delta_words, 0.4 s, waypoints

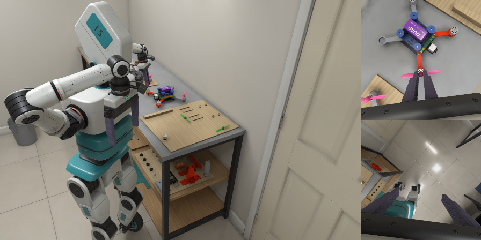R -187 617 864, 0 100 0, -46 0 -89, 128. L -210 921 1912, 17 98 -5, -29 0 -96, 15. Base. Camera 1020, 2 54 84, 100 -3 0

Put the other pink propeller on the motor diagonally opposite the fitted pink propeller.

R right 0 L left 14 down 4 away 6 cw 2 close 15 B500500500
